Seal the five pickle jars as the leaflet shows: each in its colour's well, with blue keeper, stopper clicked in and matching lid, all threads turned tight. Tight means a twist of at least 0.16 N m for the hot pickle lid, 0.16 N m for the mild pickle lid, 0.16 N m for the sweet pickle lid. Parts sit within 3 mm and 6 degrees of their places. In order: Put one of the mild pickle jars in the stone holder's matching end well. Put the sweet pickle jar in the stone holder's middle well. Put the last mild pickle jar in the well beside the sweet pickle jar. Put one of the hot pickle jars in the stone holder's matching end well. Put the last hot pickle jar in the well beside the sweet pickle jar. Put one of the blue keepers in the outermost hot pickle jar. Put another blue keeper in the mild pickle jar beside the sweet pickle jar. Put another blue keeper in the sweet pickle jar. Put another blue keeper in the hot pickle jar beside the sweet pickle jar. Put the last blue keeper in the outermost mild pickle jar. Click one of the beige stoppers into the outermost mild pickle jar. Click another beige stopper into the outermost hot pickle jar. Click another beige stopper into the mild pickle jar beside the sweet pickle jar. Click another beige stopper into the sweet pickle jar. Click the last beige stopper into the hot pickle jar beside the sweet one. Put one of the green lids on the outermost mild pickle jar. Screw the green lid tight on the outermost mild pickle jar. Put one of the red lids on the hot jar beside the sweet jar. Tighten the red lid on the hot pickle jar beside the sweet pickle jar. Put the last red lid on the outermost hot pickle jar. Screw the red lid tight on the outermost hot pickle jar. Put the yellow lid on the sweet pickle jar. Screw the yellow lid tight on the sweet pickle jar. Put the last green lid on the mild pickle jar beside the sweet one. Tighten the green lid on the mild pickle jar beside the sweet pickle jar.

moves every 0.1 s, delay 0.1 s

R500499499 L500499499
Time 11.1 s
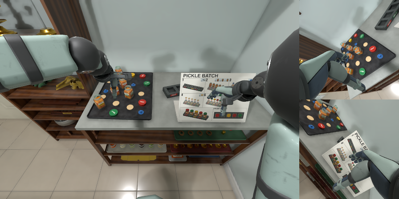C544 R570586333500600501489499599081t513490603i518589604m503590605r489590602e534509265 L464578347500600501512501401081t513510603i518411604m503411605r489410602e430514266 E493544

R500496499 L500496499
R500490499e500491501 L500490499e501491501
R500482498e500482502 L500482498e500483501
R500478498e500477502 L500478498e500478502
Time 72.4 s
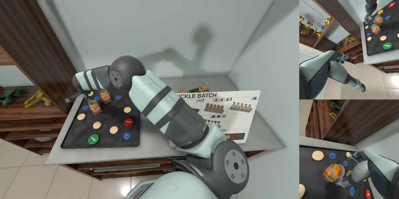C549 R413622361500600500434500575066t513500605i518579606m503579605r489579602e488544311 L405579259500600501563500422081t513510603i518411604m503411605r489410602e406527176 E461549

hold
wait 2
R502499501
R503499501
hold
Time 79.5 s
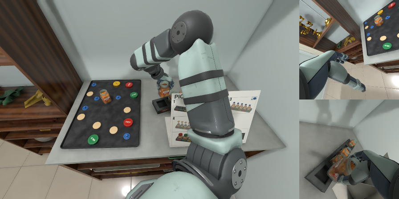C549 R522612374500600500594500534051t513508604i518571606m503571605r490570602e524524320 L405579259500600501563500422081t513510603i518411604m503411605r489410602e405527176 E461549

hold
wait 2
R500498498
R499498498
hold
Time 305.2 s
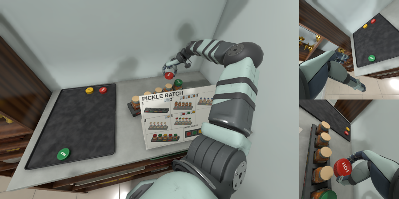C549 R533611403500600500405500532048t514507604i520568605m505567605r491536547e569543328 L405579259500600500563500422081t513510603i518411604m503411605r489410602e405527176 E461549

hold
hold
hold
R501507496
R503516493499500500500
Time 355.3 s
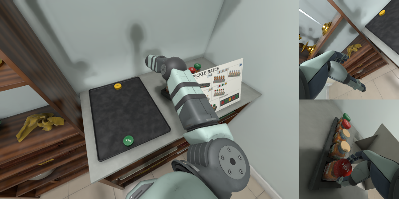C549 R541630405500600500598500520053t512504604i520571605m505570605r492534547e523560338 L405579259500600501563500422081t513510603i518411604m503411605r489410602e405527176 E461549

R502498500501475500500t500494500i500507500m500508500r500500502
R501498500501463501500t500494500i500507500m500508500r500499505
R500498500501456501500t500497500r500500506e543464490
R499499499500453501500t501501500r500500505
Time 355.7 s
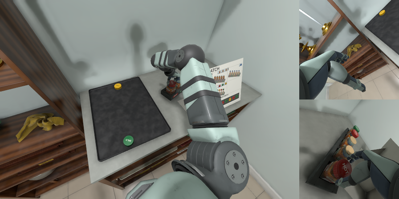C549 R542630406500600500583500556066t512498604i520577605m506577605r492534551e534549337 L405579259500600501563500422081t513510603i518411604m503411605r489410602e405527176 E461549

R498500498500453501500r500500503
R499500498501458501500
R500500499501467500500r500500501
R500500499500481500500
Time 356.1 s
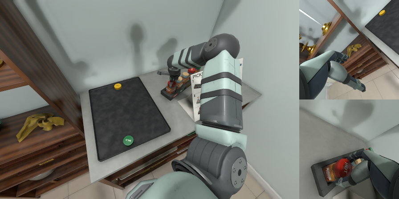C549 R541631405500600500534500594066t513500604i520578605m506578605r492534555e552539332 L405579259500600500563500422081t513510603i518411604m503411605r489410602e405527176 E461549

hold
R500499499500499500500
hold
Rt500502500i500498500m500498500
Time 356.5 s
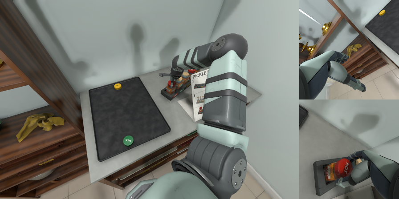C549 R541631405500600500523500597065t513500604i520578605m506578605r492534555e557539330 L405579259500600500563500422081t513510603i518411604m503411605r489410602e405527176 E461549

Rt500506500i500495500m500495500
Ri500495500
Rt500505500i500495500m500495500
Rt500505500i500495500m500495500
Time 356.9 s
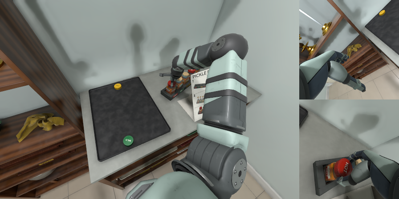C549 R541631405500600500524500597055t513506604i520573605m505573605r492534555e557539331 L405579259500600500563500422081t513510603i518411604m503411605r489410602e405527176 E461549

Rt500505500i500495500m500495500
Rt499500500i500499500m500495500
Rt500505500i500498500m500498499
Rt501514499i499493500m500494499r500500498
Rt502524497i499489499m500491498
R500498499500502500500t502524496i499488499m500489498r500500497
R500498499500513500500t502525496i499487499m500488498
R501498499500525500500r500500498
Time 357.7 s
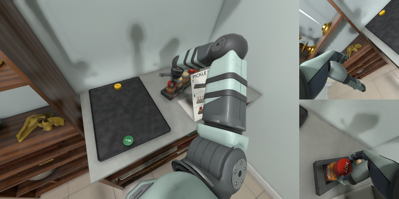C549 R541631405500600500525500597049t513509604i520570605m505570605r492534553e556539331 L405579259500600500563500422081t513510603i518411604m503411605r489410602e405527176 E461549

R501498499500538500500r500500498
R500498499500545500500r500500498
R500498499500549499500
R501498499500549499500r500500498
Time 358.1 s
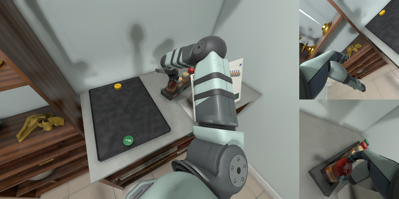C549 R541631406500600500566500575048t511508605i521569605m506569605r492534550e543542335 L405579259500600500563500422081t513510603i518411604m503411605r489410602e405527176 E461549

R502499498500544499500t507525496
R502499497500535500500
R501498497500520500500t513525496m498488497r500501499
Rt517525496
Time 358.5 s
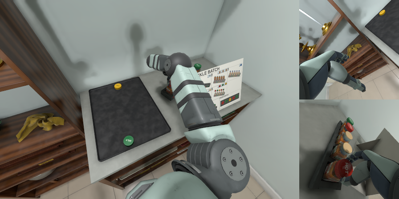C549 R541631405501600500597499524047t504509604i522568605m507569606r492534549e525558338 L405579259500600500563500422081t513510603i518411604m503411605r489410602e406527175 E461549

hold
R502498497500502501500t519525496i496489499m498487497r499501499
Rt520525496
R502498498500501500500
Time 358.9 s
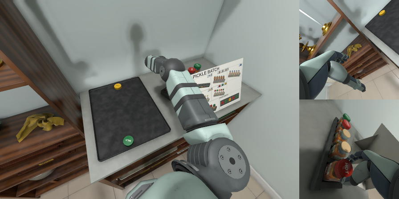C549 R541630406500600500598500519047t504509604i522568605m506570605r492535548e522561338 L405579259500600501563500422081t513510603i518411604m503411605r489410602e405527176 E461549

R502498498500496500500
R501497498500491500500t520526495i495488498m498487497
R501497498500489500500
R501496499500488500500
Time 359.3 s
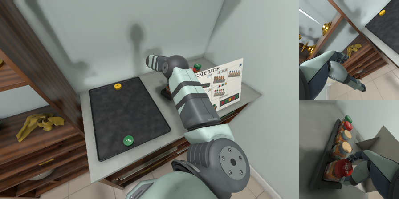C549 R541630406500600500596500526048t507509604i521569606m505569605r491536547e525557338 L405579259500600501563500422081t513510603i518411604m503411605r489410602e405527176 E461549

R501495499500487501500
R500494500501487500500m500490497
R500494501501487500500
R499493501501488500500
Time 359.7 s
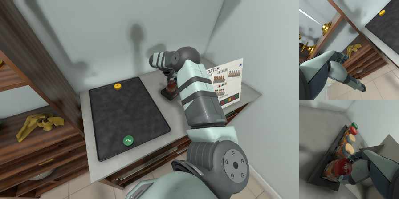C549 R541630405500600499590500545048t515508605i519570605m504568605r491536547e532550337 L405579259500600500563500422081t513510603i518411604m503411605r489410602e405527176 E461549

R499491502501492501500t507526495m501491498
R499489502t503525495m501492498
hold
Rt495525496i501487499m502491498
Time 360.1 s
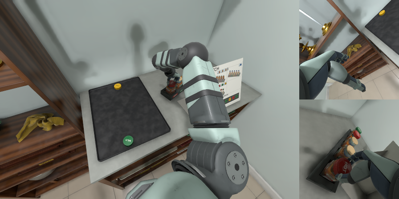C549 R541630405500600499584501555048t520508605i518570605m503567605r491536547e535546336 L405579259500600500563500422081t513510603i518411604m503411605r489410602e405527175 E461549

hold
hold
R499498499t501524495
R500506499
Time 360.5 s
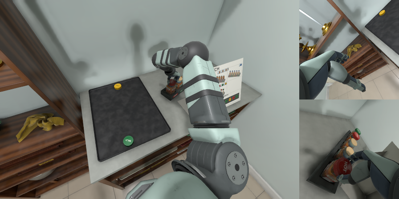C549 R541628405500600500584500555048t515509605i520570606m505568605r491536547e535546336 L405579259500600500563500422081t513510603i518411604m503411605r489410602e405527176 E461549

R500506499t504524495m500489497
hold
hold
Rt504524496
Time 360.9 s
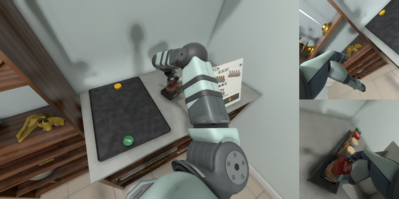C549 R541630405500600500584500555047t516509604i520570606m505567605r491536547e535547336 L405579259500600500563500422081t513510603i518411604m503411605r489410602e405527176 E461549

Rt503518498i498490499m500492499
R500500499t501506500i499497500m500497500
Rt499500500i500501500m500501500
Rt499500500
Rt500500499i500501500m500501500
